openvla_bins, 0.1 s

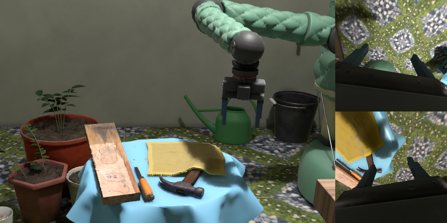R 203 28 1201, -3 94 33, 99 8 -14, 80. L 954 36 1112, -3 94 33, -100 0 -8, 110. Camera 1016, 3 -94 -33

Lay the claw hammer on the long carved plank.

112 140 128 127 134 131 169 128 128 128 128 128 128 255
